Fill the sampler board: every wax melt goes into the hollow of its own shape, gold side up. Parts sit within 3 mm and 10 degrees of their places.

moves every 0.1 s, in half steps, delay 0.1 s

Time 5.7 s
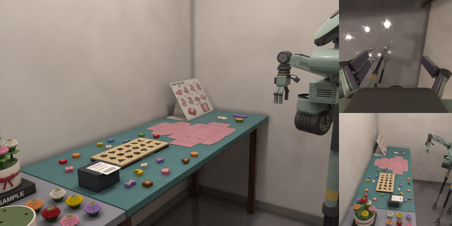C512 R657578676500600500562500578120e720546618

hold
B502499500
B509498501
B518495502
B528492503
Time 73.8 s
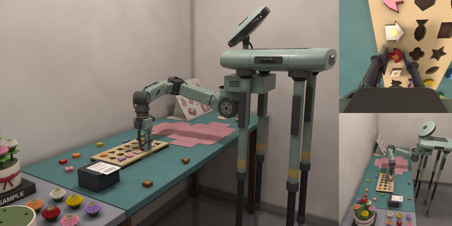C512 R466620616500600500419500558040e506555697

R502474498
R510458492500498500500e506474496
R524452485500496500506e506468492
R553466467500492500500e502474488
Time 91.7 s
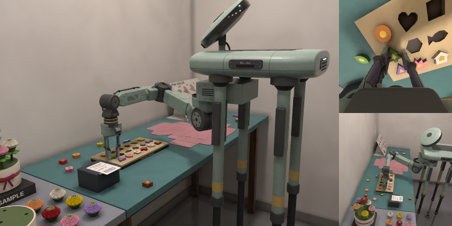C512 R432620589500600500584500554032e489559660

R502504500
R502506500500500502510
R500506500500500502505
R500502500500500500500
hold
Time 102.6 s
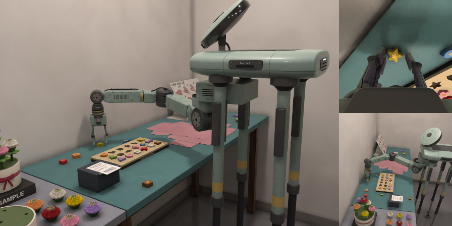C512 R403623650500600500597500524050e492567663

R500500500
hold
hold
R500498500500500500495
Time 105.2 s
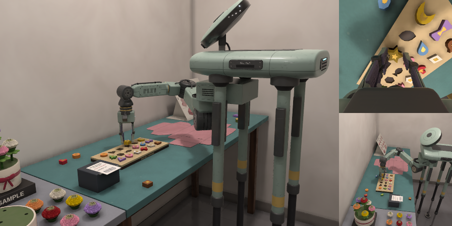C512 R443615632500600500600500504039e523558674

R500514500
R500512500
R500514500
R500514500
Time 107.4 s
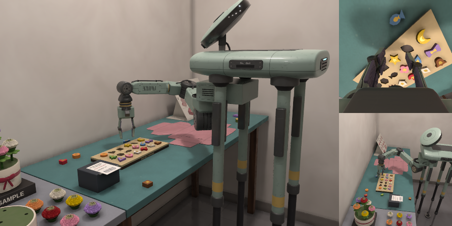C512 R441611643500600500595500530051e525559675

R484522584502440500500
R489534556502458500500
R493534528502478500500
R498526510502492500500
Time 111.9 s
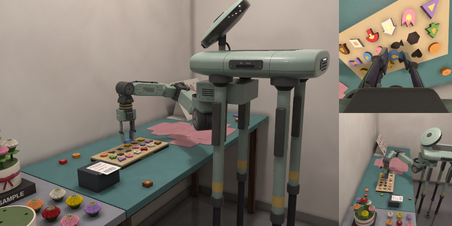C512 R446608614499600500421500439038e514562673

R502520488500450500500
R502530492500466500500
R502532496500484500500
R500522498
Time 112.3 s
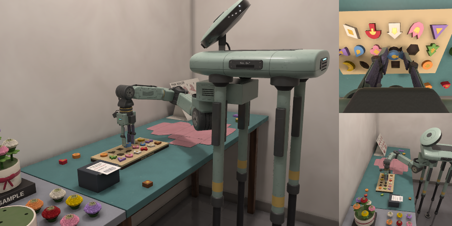C512 R446613612500600500444500417038e511567673

R500512500
R500504500500500500500
hold
hold
R500506502500498500500
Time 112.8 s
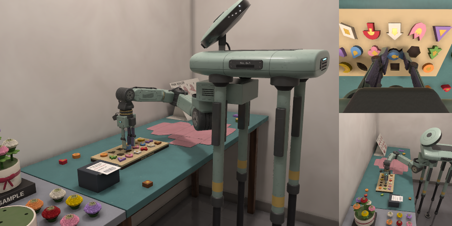C512 R446615612500600500445500417038e511569673

R500512502500496500500
R500514500
R500512500
R500514500e502498500
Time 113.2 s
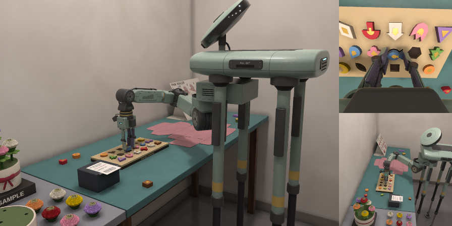C512 R446617612500600500446500416038e511570673

R502514500e502500500
hold
R500502500
hold
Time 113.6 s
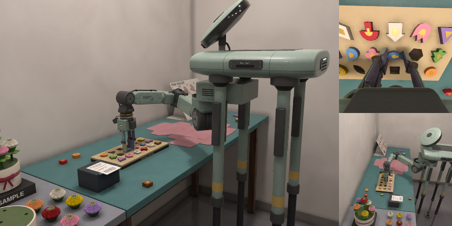C512 R447619612500600500446500416038e512571673

hold
R500504500
R500508500500500500510
R500506500500500500505
hold
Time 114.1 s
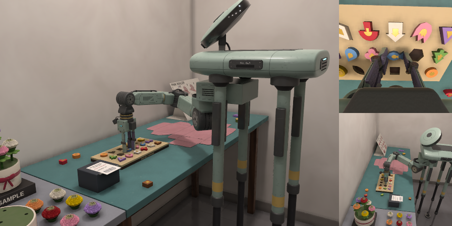C512 R446620612500600500446500416041e512571673

hold
hold
R500490500
R500478498
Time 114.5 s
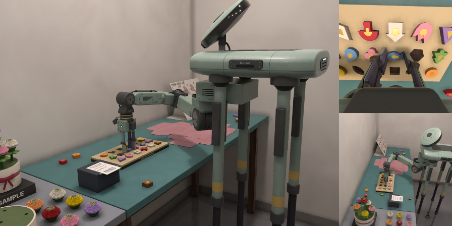C512 R446620612500600500446500416043e512571674

R502460490500504500500
R508452478500512500500
R517462452500526500500e480464488
R526480429500538500500e472460483
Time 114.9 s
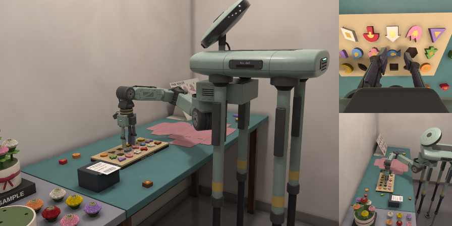C512 R448612609500600500441500419043e510568673

R534492403500552500500e457456473
R538498389498562500500e445454463
R543502377498570500500e433450453
R543502377498572500500e429442440
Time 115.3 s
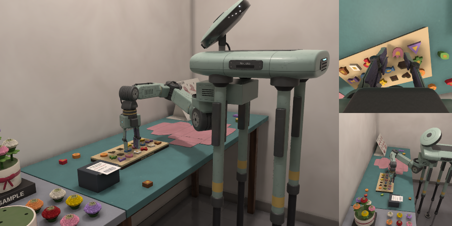C512 R455611589500600500415500447043e502559667

R543500379498570500500
R543500375498570500500e414468422
R543500377498570498500e400506416
R543500377498570498500e402508406
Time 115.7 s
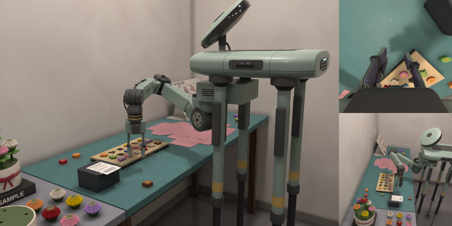C512 R464611564499600501400499493043e487548654

R543500377498570500500e408506392
R543502379498568500500e418504384
R540506387498564500500e428510386
R532514403498556500500
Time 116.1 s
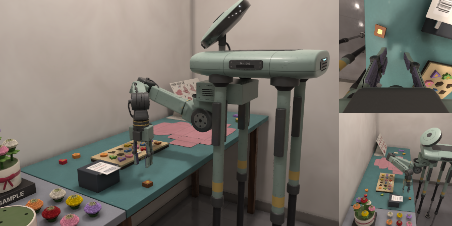C512 R473611539500600501409500541043e468549632

R526526429498540500500
R515534454498526500500
R506530478498514500500
R502522492
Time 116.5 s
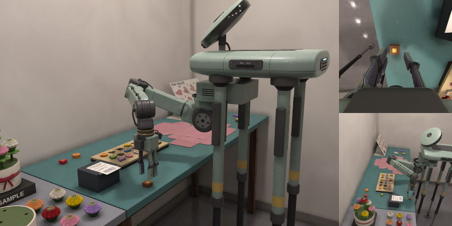C512 R477616526500600501422500563043e460549615

hold
hold
R498500500
hold
R500502500
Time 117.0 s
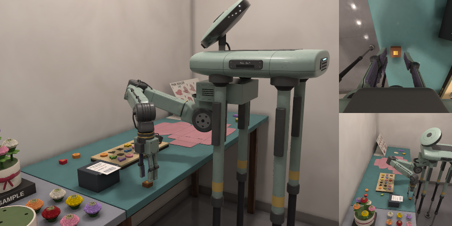C512 R477618525500600500423500564043e459550614

R500514500
R498526500
R498528500
R500522500500500500482
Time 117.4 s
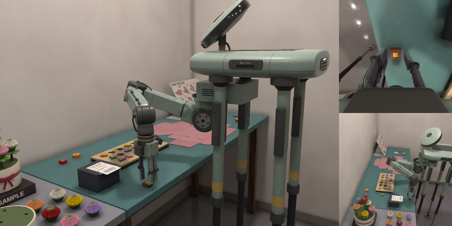C512 R477622525500600500423500564043e459551613

R500512500
R500504500
hold
hold
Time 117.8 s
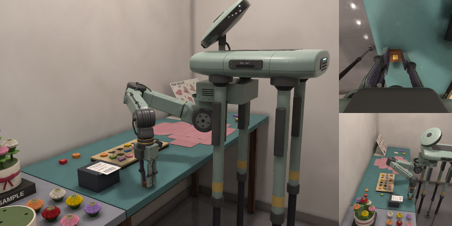C512 R477624525500600500423500564030e458553613

hold
R500498500
R500488500500500500495
R500476500
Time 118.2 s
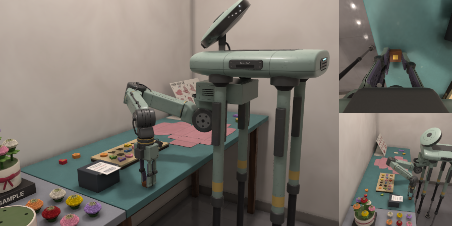C512 R477624525500600500423500564029e458553613

R498454506500502500500e512474510
R494440514500506500500e512488520
R483438536500514500500e513508542
R473450559500522500500e523514566
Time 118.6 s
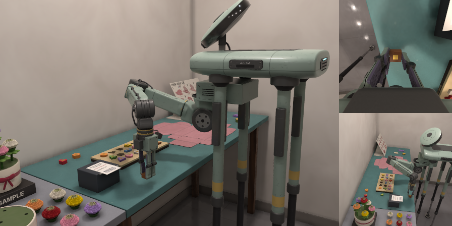C512 R476614527500600500425500566029e460549615

R460470589500534500500
R454488609502544500500
R449498619502552500500
R447500621502556500500e578506608
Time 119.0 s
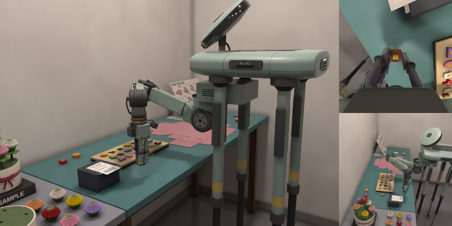C512 R468608546500600500444500583029e468552633

R447500621502558500500e582506596
R445500621500558500500e586504584
R447502617500556500500e582508572
R447500619502558500500e581504562
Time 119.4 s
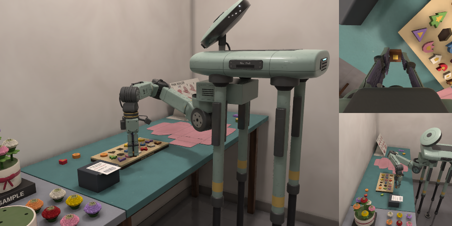C512 R457608570500600499481501598029e484554654

R447500621502558500500e575504550
R445500621502558500500e569502541
R445500621502556500500e561502533
R447500619502554500500e551500525
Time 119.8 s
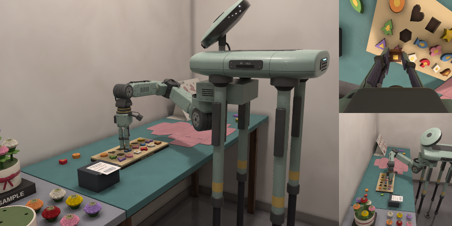C512 R446608595500600499521501598029e500556665

R452504611502548502500e542502519
R458510595502538502500e530506515
R467522569502526502500e516514510
R477530546500518500500e508512506
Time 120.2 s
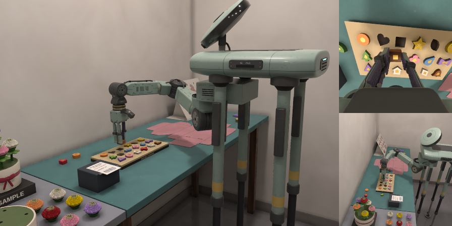C512 R437610616500600500551500586029e509556670

R490530520500508500500e502512504
R496520506
R500510498
R500504498
